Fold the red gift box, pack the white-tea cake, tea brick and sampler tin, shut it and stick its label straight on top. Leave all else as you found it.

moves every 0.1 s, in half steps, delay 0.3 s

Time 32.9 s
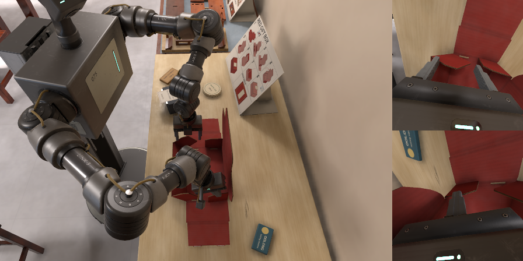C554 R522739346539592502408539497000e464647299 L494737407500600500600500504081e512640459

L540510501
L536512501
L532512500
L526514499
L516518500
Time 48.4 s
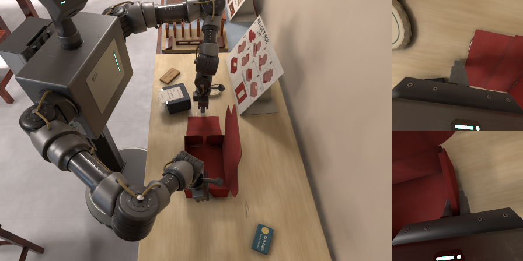C554 R515754351538592500501500400009e466659301 L508757458499600500498500400000e516651506

L505508475
R507518495 L504508471
L504508471500500498500
R504504497500500500500 L504502497500500500510
L504502497500500500505
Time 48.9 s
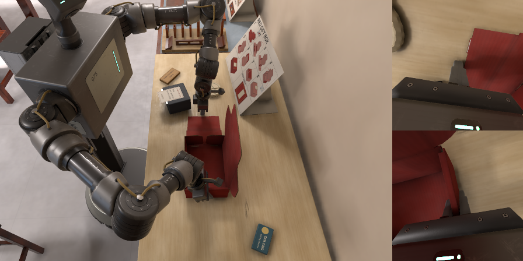C554 R515754351538592500501500400009e466659301 L508758455500600500497500400000e517652503

hold
hold
hold
R502506500 L500500500
R502508500 L502500498
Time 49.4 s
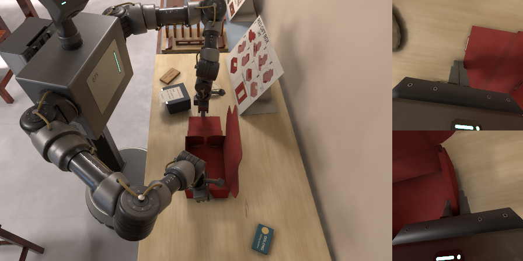C554 R515754350536593500501500400009e466659301 L508758455500600501497501400000e517652502

R502510500 L503500496498500500500
R502512500 L507500493
L507498489
L504498485501500496500
L504496487506500481500
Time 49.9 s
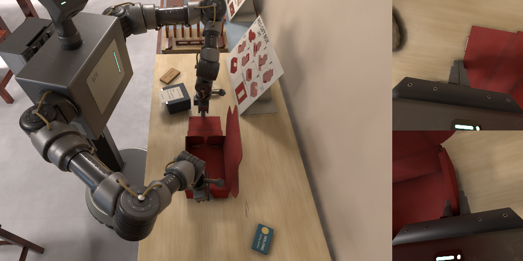C554 R515754350536593500501500400009e466659302 L509758454500600500497500400000e517652503

L502492486507500465500
L500486486505494461500
L500484486498486468500
L502484486479482481500
L502482484463484493500
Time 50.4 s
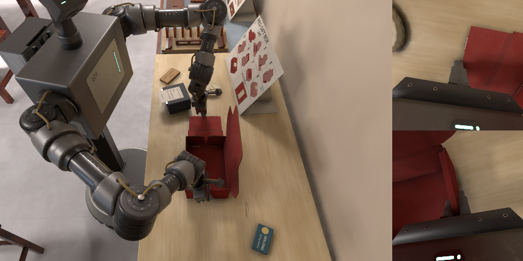C554 R515754350536593500501499400009e466659301 L509756454519598507500507400000e518651492

L502474482466490499500
L501464476476496499500
L501458466e498464498
L503460459496502501500e499458478
L500474458491512509500
